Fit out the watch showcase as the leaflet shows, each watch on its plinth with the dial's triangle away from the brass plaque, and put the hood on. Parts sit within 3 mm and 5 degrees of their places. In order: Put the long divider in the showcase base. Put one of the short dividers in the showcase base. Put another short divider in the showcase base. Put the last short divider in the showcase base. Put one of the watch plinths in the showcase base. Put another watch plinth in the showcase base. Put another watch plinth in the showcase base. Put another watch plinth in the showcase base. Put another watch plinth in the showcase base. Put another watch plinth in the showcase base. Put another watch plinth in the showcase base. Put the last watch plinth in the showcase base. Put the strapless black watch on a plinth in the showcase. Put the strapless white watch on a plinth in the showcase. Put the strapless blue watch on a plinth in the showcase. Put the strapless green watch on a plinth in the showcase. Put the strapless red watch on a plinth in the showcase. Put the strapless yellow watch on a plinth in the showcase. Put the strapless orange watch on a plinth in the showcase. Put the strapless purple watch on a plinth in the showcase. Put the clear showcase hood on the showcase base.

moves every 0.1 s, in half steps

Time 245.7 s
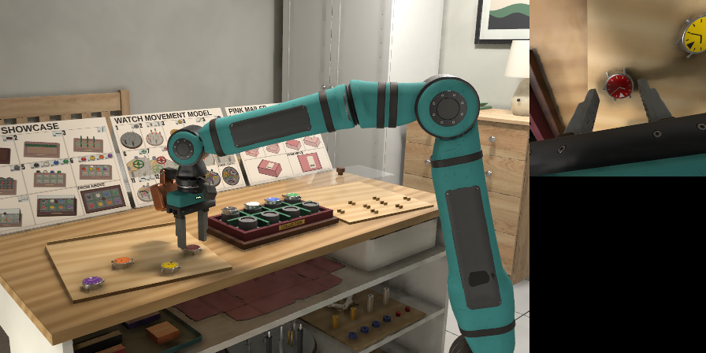C514 R460619550500600500435500424054

R503526500
R503518500
R503508500
hold
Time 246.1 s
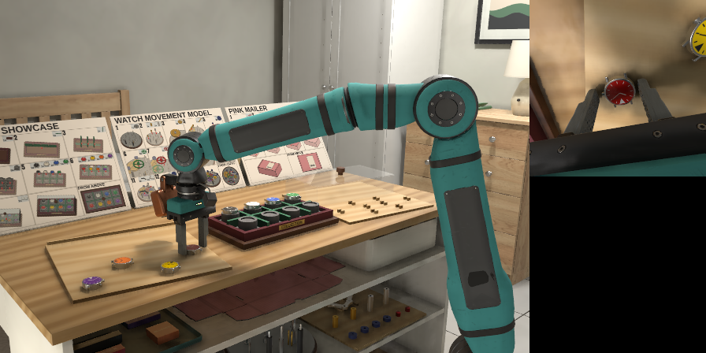C514 R460622550500600500435500424054

hold
hold
R501498502500500500486
hold
hold
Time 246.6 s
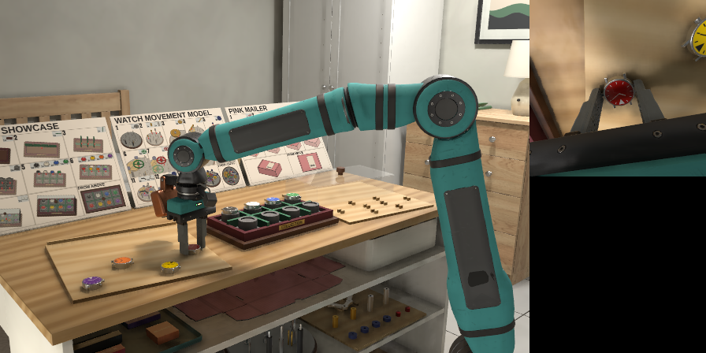C514 R460622551500600500435500424043

hold
R502496499
R502486499
R503470500
R505438503
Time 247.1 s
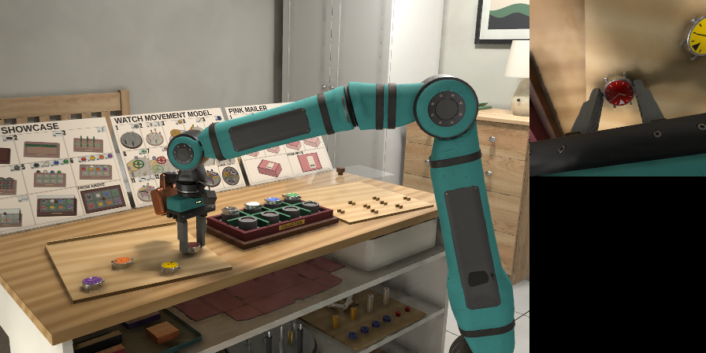C514 R460620551500600500435500424043

R512414508
R531416524500504500500
R555434545500508500500
R586462571500514500500
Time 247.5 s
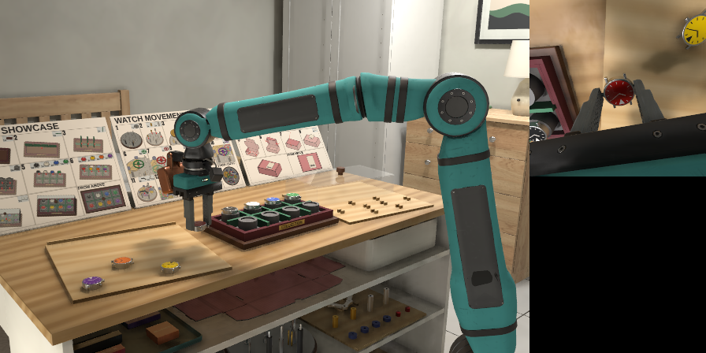C514 R465608555500600500433500426043

R608480591500516500500
R622492602500520500500
R622496602500518500500
R606502586500516500500
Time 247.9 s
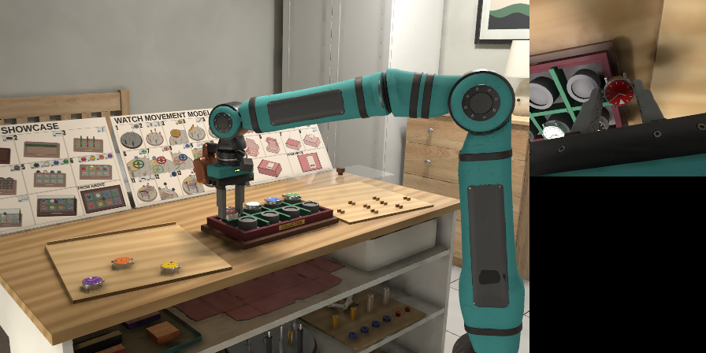C514 R484607571499600499425499433043

R582508567501512499500
R552512540501508498500
R527510520
hold
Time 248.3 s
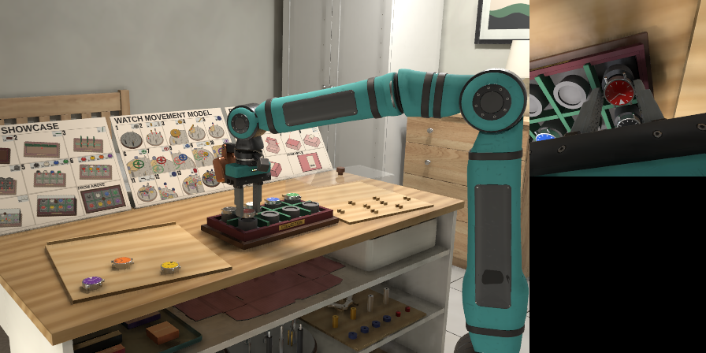C514 R492609578500600500423500437043

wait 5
R501498498
hold
hold
R501500498499500502500
R501502498497500503500
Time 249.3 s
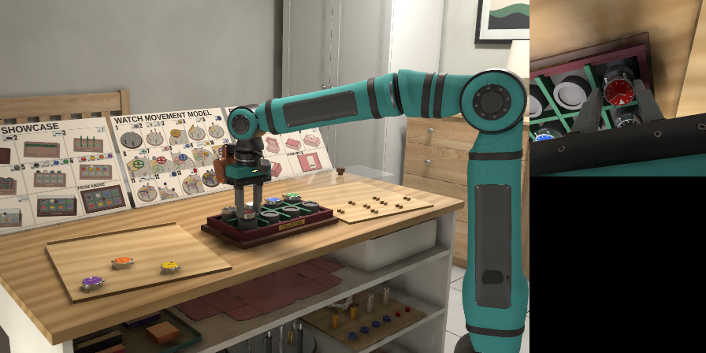C514 R492609578500600500423499437043

R501508498
R501512498
R501512498
R501510498
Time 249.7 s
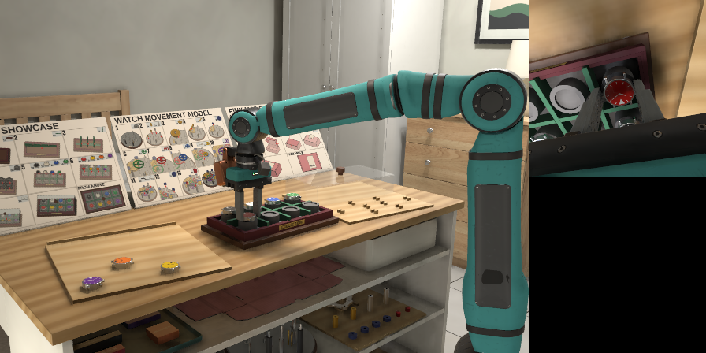C514 R492611578499600499423498437043

hold
hold
hold
R503500500500500500515
R503500500500500500511
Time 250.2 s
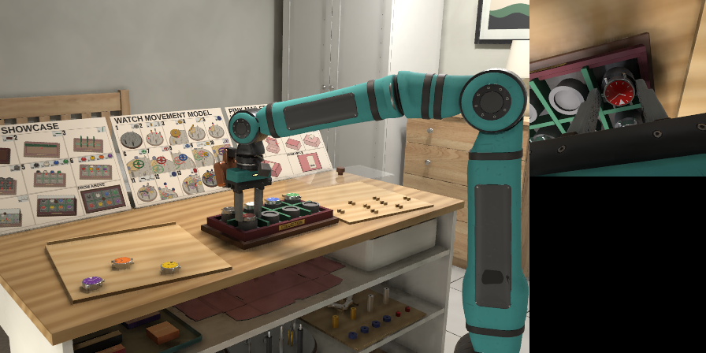C514 R492612578498600499423498437056

hold
hold
R500492500
R500484500503500497500
R501472498
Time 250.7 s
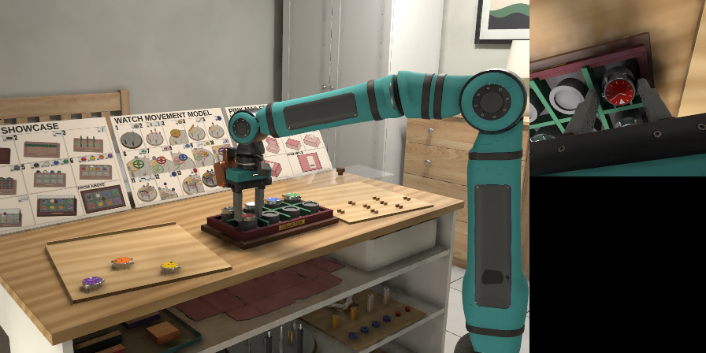C514 R492611578499600499422498437054

R501462496503502497500
R493462487501506498500
R478474470500514500500
R458488444500524500500
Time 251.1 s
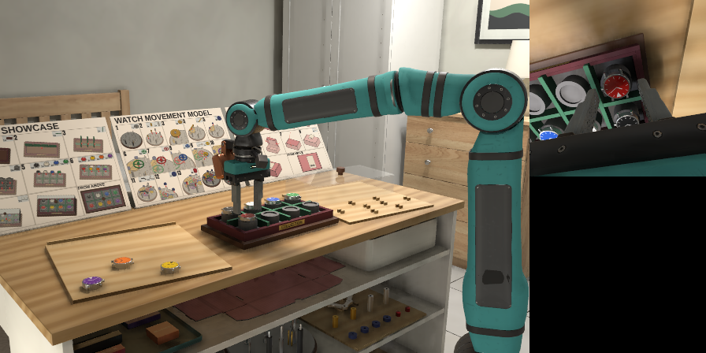C514 R491606576500600500421500439054

R437496414500534500500
R420496392500542500500
R410496376500548500500
R406500372500552500500
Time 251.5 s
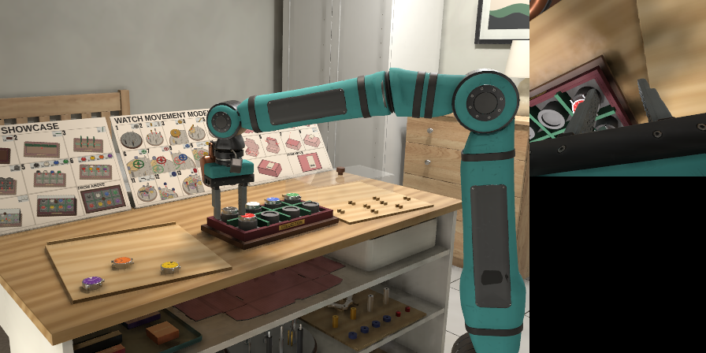C514 R479605561500600501409501457054

R404500369499554502500
R404510369497554501500
R405524370498554501500
R411540379498550500500
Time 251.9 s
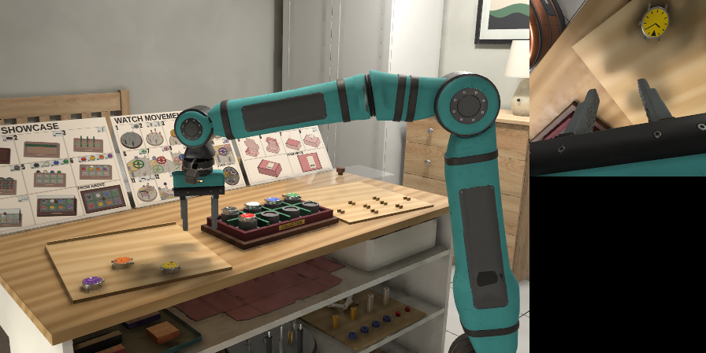C514 R466606542500600501401500483054

R423554395498542500500
R443552420498532500500
R464540448498522502500
R483524473
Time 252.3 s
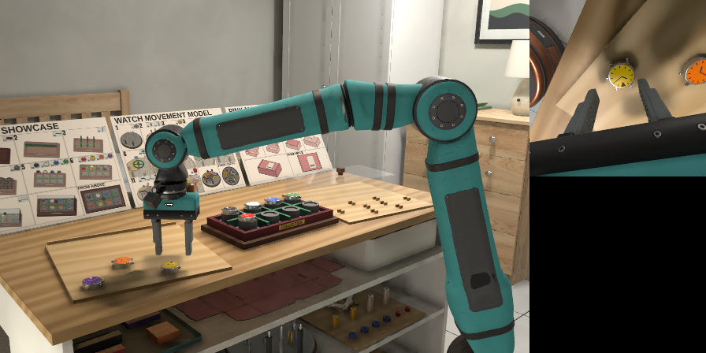C514 R453615526501600500400501506054

hold
hold
R500498500500500500500
hold
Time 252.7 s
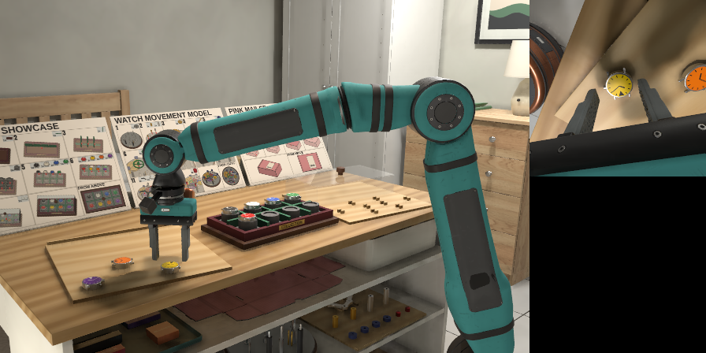C514 R452617523500600500400500510054

hold
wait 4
R504498502
hold
hold
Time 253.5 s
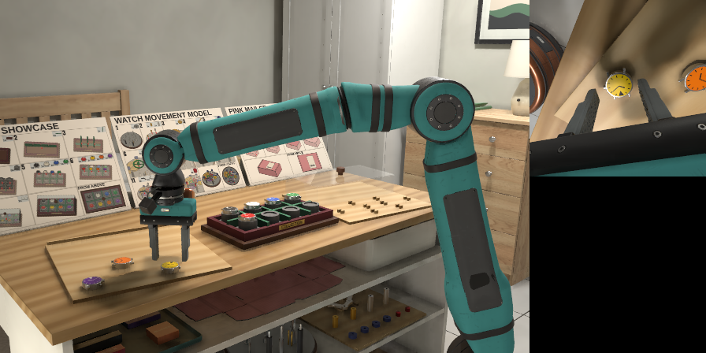C514 R452617523500600500400500510054

R502496502
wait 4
R502502500
R502508500
R504518500
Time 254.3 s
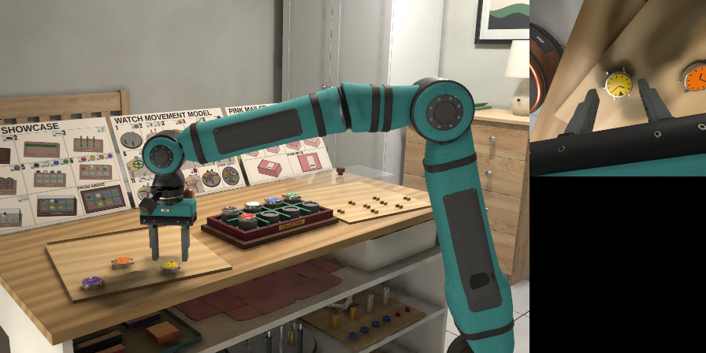C514 R451617524500600500400500510054

R504526502
R502524502
R502518502
hold
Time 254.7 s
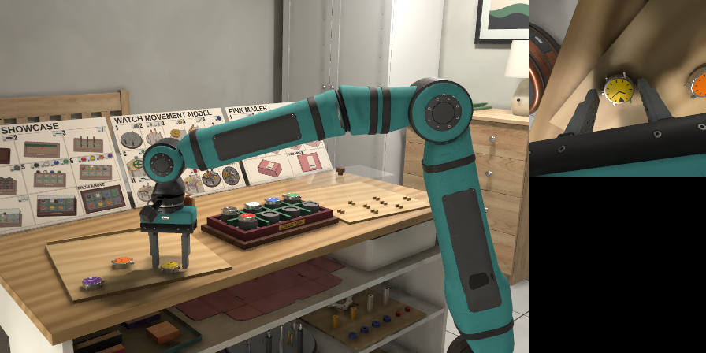C514 R451622524500600500400500510054

hold
R502498500
hold
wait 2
R502498502500500500486
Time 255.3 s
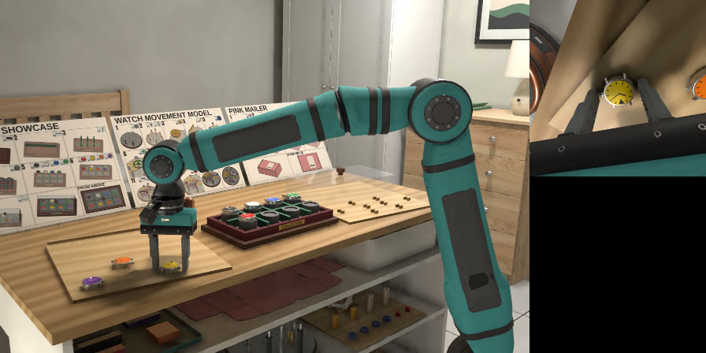C514 R451622523500600500400500510054

hold
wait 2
R502496502
R502486502
R504472502
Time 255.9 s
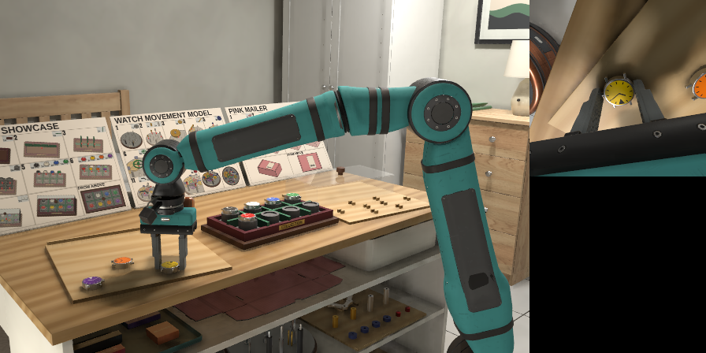C514 R451622524501600500400501510043

R506442501
R509416507500498502500
R520406522500492500500
R538414545500484500500
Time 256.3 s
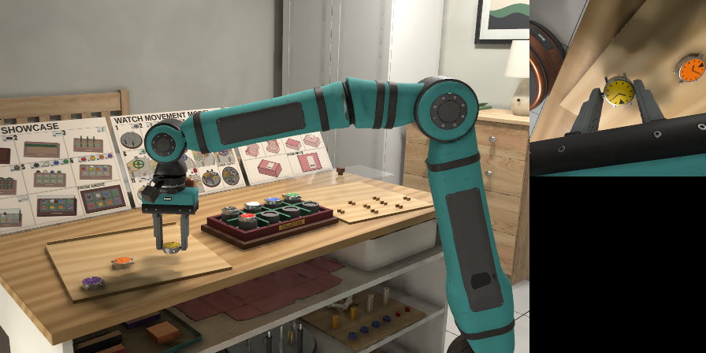C514 R453610525500600500400500507043

R562442573500476500500
R584466599500468500500
R599486616500462500500
R606492622500458500500
